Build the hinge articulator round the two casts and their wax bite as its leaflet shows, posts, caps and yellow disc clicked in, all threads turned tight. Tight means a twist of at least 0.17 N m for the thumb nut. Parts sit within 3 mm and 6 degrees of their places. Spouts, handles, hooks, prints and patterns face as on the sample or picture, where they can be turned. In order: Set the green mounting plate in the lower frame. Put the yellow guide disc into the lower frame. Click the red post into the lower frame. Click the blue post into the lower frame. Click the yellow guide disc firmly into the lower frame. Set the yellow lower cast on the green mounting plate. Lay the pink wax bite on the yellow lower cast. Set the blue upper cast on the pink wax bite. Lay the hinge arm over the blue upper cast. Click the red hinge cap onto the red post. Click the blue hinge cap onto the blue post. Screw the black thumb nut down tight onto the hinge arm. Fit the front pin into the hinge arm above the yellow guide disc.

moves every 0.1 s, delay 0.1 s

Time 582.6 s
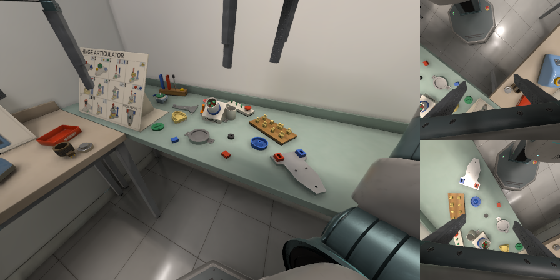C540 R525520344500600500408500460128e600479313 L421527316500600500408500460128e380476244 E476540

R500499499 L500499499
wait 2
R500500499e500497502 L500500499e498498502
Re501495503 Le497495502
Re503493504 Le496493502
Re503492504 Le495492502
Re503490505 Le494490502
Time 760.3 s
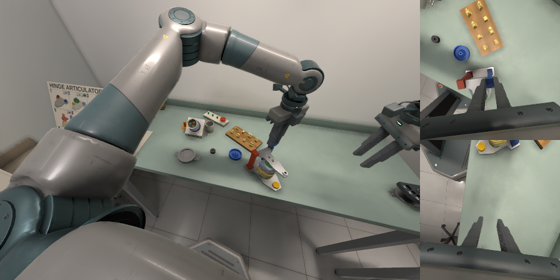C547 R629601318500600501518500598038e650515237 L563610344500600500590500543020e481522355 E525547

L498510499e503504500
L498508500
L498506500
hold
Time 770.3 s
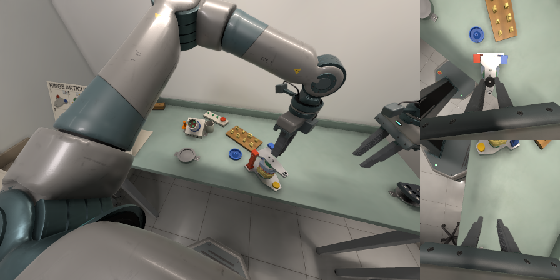C547 R629601318500600501518500598038e650515237 L560600326500600500582500558026e481510350 E525547

L499506500
L498513500
L498521500
L498525500
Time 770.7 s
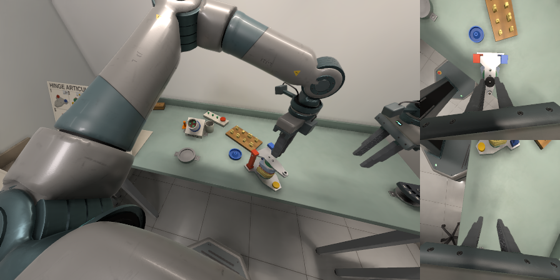C547 R629601318500600501518499598038e650515237 L560603326500600500582500558026e482512351 E525547

L498524500
L499519500
L499513500
L498509499
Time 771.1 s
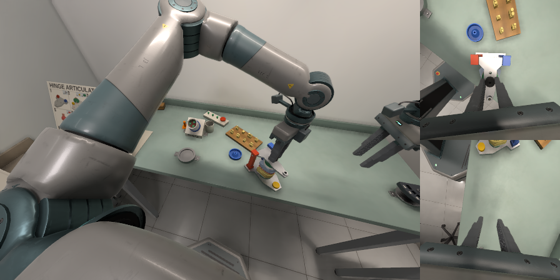C547 R629601318500600501518500598038e650515237 L560611326500600500582500558026e483516352 E525547

L498506499
hold
hold
L499503500500508500500
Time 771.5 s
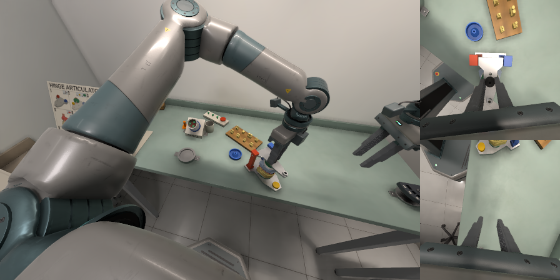C547 R629601318500600501518499598038e650515237 L560612326500600500582500558026e483517352 E525547

L499506500500519500500
L499506500500538500500
L499506500500555500500
L499506500500567500500
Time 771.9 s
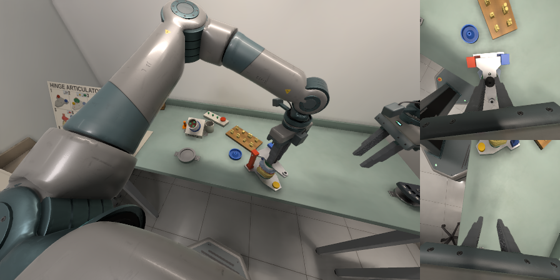C547 R629601319500600501518499598038e650515238 L560612327500600500596500528026e483520354 E525547

L499506500500573500500
L499506499500574500500e500520506
L499506499500575500500e500518505
L499506499500575500500e500518505
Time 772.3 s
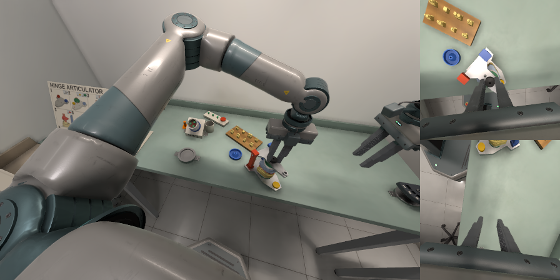C547 R629601319500600501518499598038e650515238 L560612327500600500591500459026e483524355 E525547

L499506500500576500500e500519505
L499506500500576500500e499518505
L499506500500576500500
L499506499500575500500
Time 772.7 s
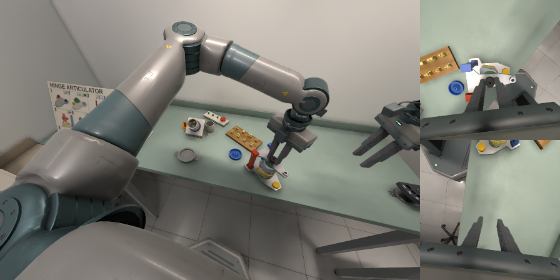C547 R629601319500600501518499598038e650515238 L560612327500600500521500402026e482528357 E525547

L499506499500575500500
L499506499500575500500
L499506499500576500500
L499506499500576500500e502514502
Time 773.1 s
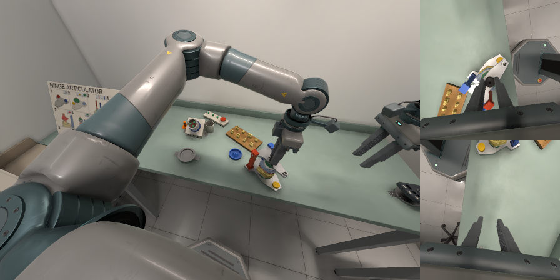C547 R629601319500600501518499598038e650515238 L560612327500600500442501419026e482533358 E525547

L499506499500576500500
L499506499500576500500
L499506499500575500500
L499506499500575500500
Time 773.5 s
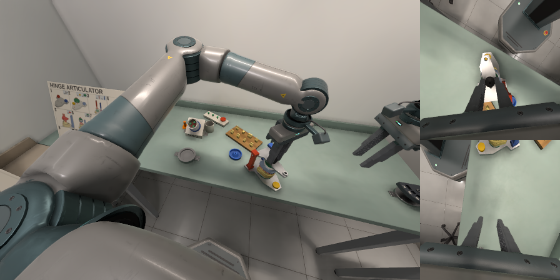C547 R629601319500600501518499598038e650515238 L560612327500600500402500479026e481536358 E525547

L499506499500575500500
L499506499500576500500e502513501
L499506499500576500500e501511501
L499506499500576500500e501510501
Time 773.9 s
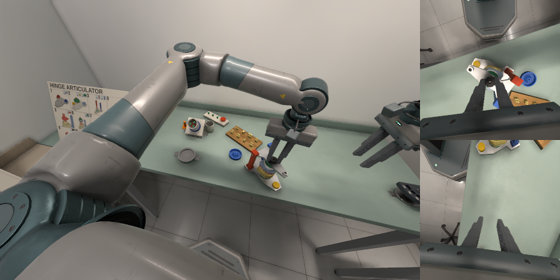C547 R629601318500600501518499598038e650515238 L560612327500600500425500566026e481539359 E525547

L498506499500575500500
L498506499500573500500
L498506499500567500500
L498506499500548500500
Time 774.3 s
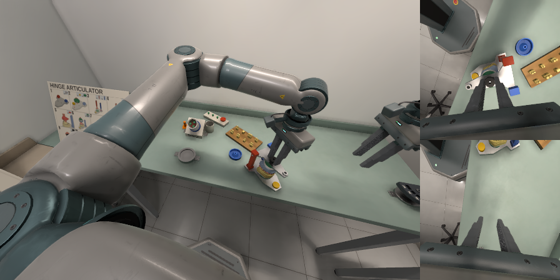C547 R629601319500600501518499598038e650515238 L560613327500600500496500600026e481541359 E525547

hold
hold
L498505499500504500500
hold
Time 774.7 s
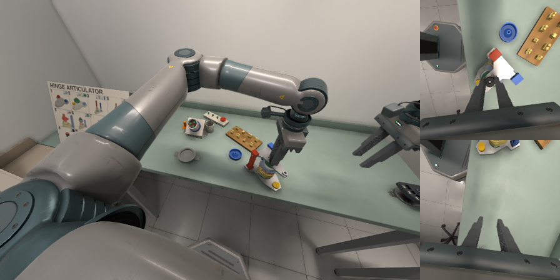C547 R629601319500600501518499598038e650515238 L560613327500600500518500598026e481542359 E525547

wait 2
L498503499
L498500499
hold
L498499499500500501510
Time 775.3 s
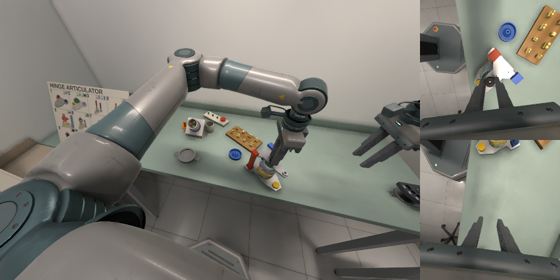C547 R629601318500600501518500598038e650515237 L560613326500600500519500598026e481542359 E525547

hold
hold
L499499500
L499499500500496500500
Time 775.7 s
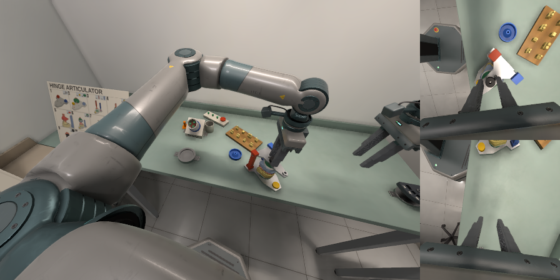C547 R629601318500600501518500598038e650515237 L560613326500600500519500598036e481541359 E525547

L499500500500477500500
L499500500500455500500
L499499499501438499500e500493499
L499499499501429499500
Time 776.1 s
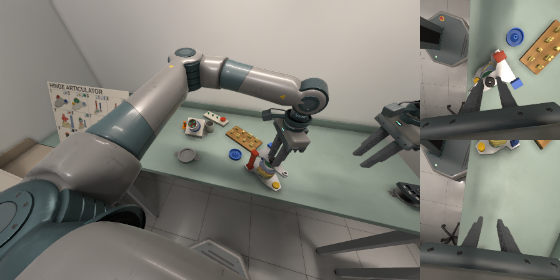C547 R629601318500600501518500598038e650515237 L560613326500600500481500598036e481541359 E525547

L499499499500427500500
L498499500500426500500
L498499500500426500500e500492499
L499499500500425500500
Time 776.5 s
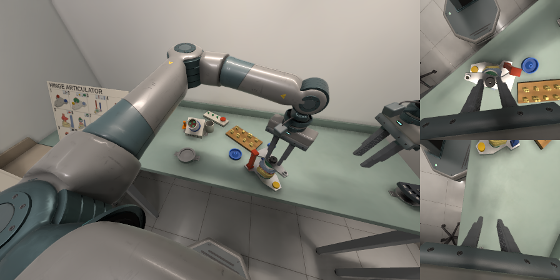C547 R629601318500600501518500598038e650515237 L560612326500600500410499544036e481538358 E525547

L499499499500425499500
L499499499500425499500
L498499499500426499500e500490498
L498499500500426500500
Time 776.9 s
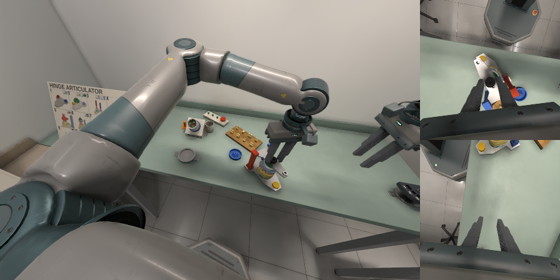C547 R629601318500600501518500598038e650515237 L560612326500600500407500463036e481535358 E525547

L498499500500426500500
L499499500500425500500
L499499499500425499500
L499499500500425499500e501489497
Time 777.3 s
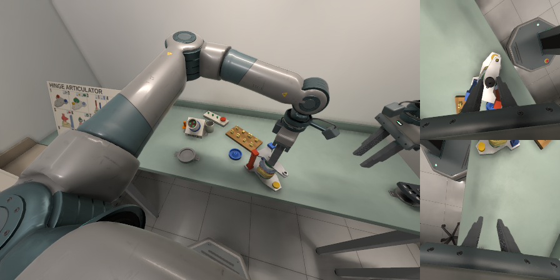C547 R629601318500600501518500598038e650515237 L560612326500600500455500411036e482531357 E525547

L499499499500426499500
L499499499500426500500
L499499499500426500500
L499499500500425500500
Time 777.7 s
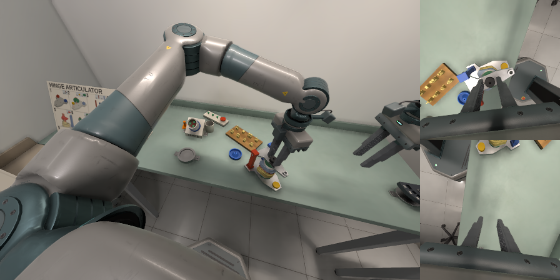C547 R629601318500600501518500598038e650515237 L560612326500600500545500411036e482527356 E525547

L499499500500425500500e501486496
L498499499500425500500
L498499499500426500500
L499500499500426500500
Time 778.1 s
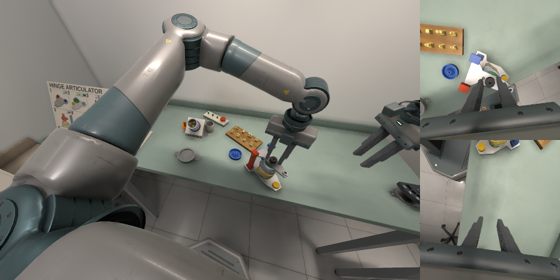C547 R629601318500600501518500598038e650515237 L560612326500600500596500473036e483522354 E525547

L499499500500426500500
L499499500500428500500e504482492
L498499500501439500500
L498499499500454500500
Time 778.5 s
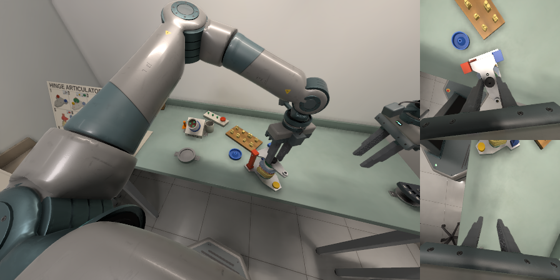C547 R629601318500600501518500598038e650515237 L560612326500600500591500540036e483516352 E525547

L499499499500472500500
hold
hold
L499499500500499500464
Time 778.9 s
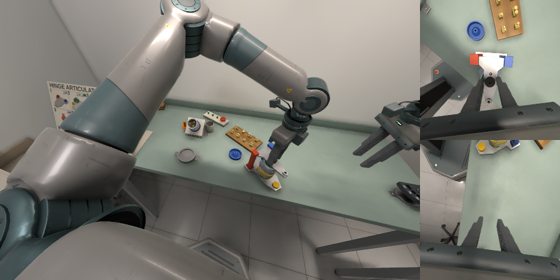C547 R629601318500600501518500598038e650515237 L560612326500600500579500561036e484514351 E525547

hold
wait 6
L498499500
hold
hold
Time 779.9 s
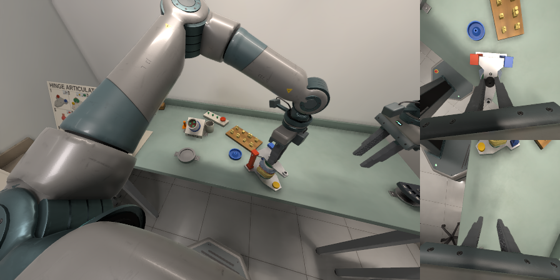C547 R629601318500600501518500598038e650515237 L560612327500600500579500561025e484514351 E525547

L498502499501508500500
L498505499501519500500
L498506499500537500500
L498506500500554500500
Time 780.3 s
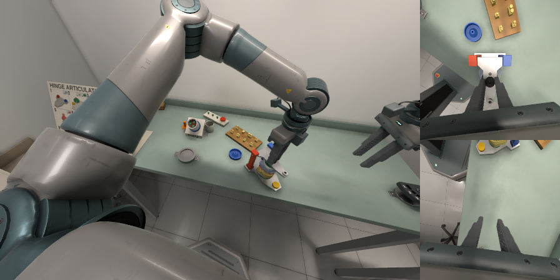C547 R629601318500600501518499598038e650515238 L560613327500600500588500547025e484516352 E525547

L498506500500566500500
L498506500500571500500
L498506500500573500500
L498506500500574500500
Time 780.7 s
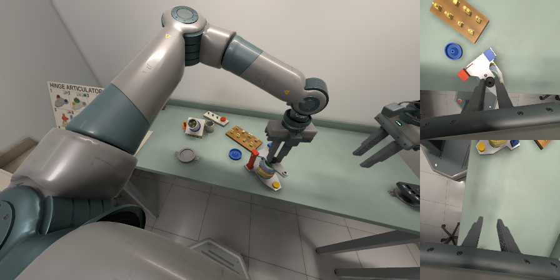C547 R629601319500600501518499598038e650515238 L560613327500600500597500474025e483522354 E525547

L498506499500574500500e499519506
L498506499500574500500e500517505
L498506499500574500500
L498506499500574500500
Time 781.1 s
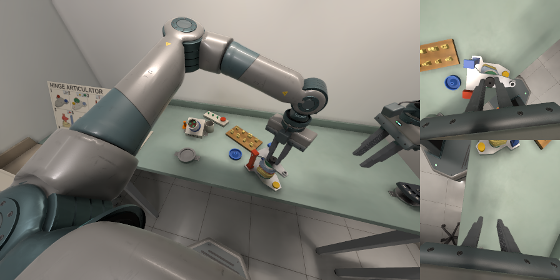C547 R629601319500600501518499598038e650515238 L560613327500600500538500408025e482526356 E525547

L498506499500574501500
L498506499500574501500
L498505499500574500500
L498505499500574500500e500515503
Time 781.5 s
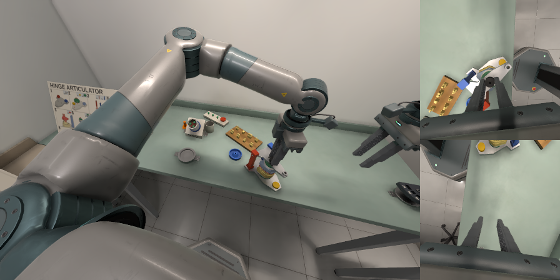C547 R629601319500600501518499598038e650515238 L560613327500600500459500409025e482531357 E525547

L498505499500574500500e501513502
L498505499500574500500
L498505499500574500500
L498505499500574500500
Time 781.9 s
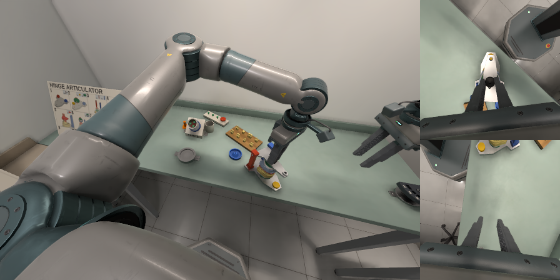C547 R629601318500600501518499598038e650515238 L560613327500600500405500468025e481534358 E525547

L498505499500574500500
L498505499500574500500e503513501
L498505499500574500500e502511501
L498505499500574500500
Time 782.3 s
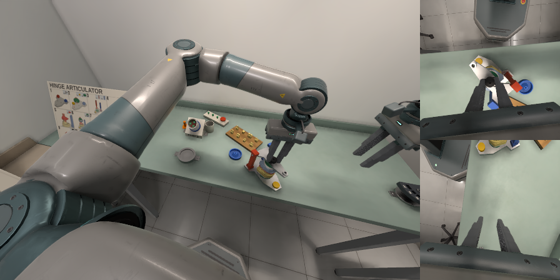C547 R629601318500600501518499598038e650515238 L560613327500600500407500538025e481537358 E525547

L498505499501574500500
L498505499501574500500
L498505499500574500500
L498505499500572501500
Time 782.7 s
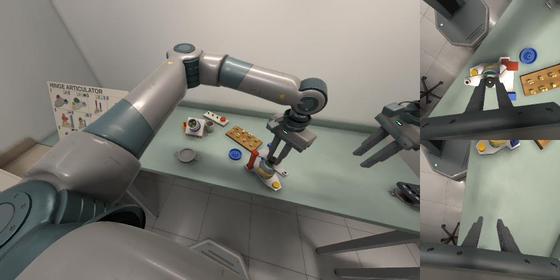C547 R629601318500600501518499598038e650515238 L560613327500600500464500593025e481540359 E525547

L498505499500561501500e503509500
L498505499500546500500e502506500
L498505499500528500500
hold
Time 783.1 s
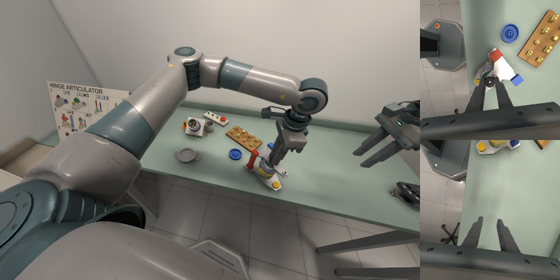C547 R629601319500600501518499598038e650515238 L560613327500600500521500598025e481541359 E525547

hold
hold
hold
hold
L498502499
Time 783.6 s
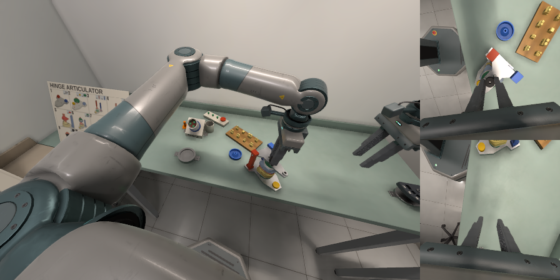C547 R629601318500600501518500598038e650515238 L560613327500600500525500597025e481541359 E525547

L498500499
L498499499
L498499499500500500510
hold
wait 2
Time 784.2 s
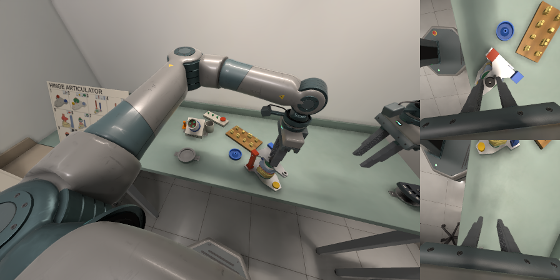C547 R629601318500600501518500598038e650515237 L559613326500600500525500597035e481541359 E525547

L498499500500497500500
L499499500500477500500
L499499500500455500500
L499499499500437500500
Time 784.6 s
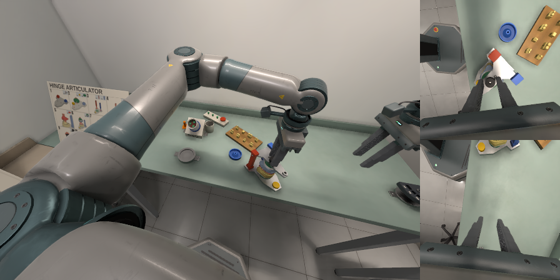C547 R629601318500600501518500598038e650515237 L559613326500600500505500600035e481540359 E525547

L498499499500430500500e500493499
L498500499500427500500
L499500500500426500500
L499499500500425500500
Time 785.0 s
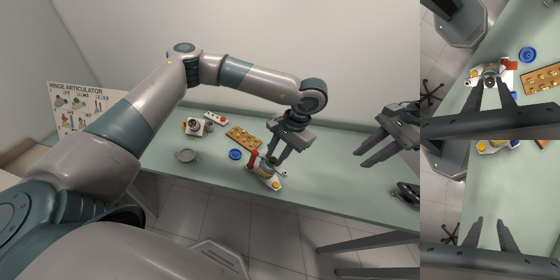C547 R629601318500600501518500598038e650515237 L559613326500600500433500574035e481538358 E525547

L499499500500425500500e502492498
L498499499500426500500
L499499499500426500500
L499499499500426500500
